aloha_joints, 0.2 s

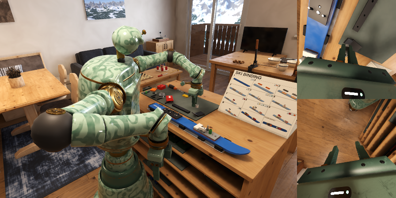R joints 32 108 -32 143 119 -86 79, 282 -371 129, 0 0 -100, 17 98 0, 54. L joints 106 44 -105 107 122 -95 60, 474 201 101, -2 1 -100, 51 86 0, 9. Torso joints 299. Base. Camera 321 -848 653, -12 89 -44, 99 11 -4
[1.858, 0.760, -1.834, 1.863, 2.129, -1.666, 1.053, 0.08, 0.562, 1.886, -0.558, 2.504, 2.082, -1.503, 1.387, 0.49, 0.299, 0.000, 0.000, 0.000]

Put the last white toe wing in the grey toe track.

[1.825, 0.599, -1.797, 1.745, 2.134, -1.669, 0.960, 0.00, 0.563, 1.886, -0.560, 2.503, 2.083, -1.501, 1.384, 0.49, 0.299, 0.000, 0.000, 0.000]
